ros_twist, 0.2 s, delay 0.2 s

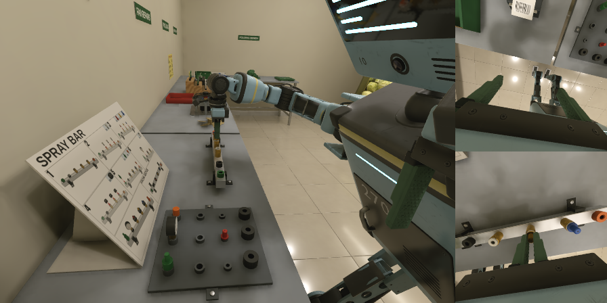R 465 -527 967, -1 0 -100, 1 -100 0, 11. L 316 245 1147, 0 0 -100, 0 -100 0, 110. Base. Camera 521 351 1303, -11 -90 -42, -99 10 4

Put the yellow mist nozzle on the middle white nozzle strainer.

right_twist: {linear: {x: 0.000, y: 0.000, z: 0.000}, angular: {x: 0.00, y: 0.00, z: 0.00}}
right_gripper: {position: 0.025}
left_twist: {linear: {x: 0.000, y: 0.000, z: 0.000}, angular: {x: 0.00, y: 0.00, z: 0.00}}
left_gripper: {position: 0.110}
cmd_vel: {linear: {x: 0.000, y: 0.000}, angular: {z: 0.00}}
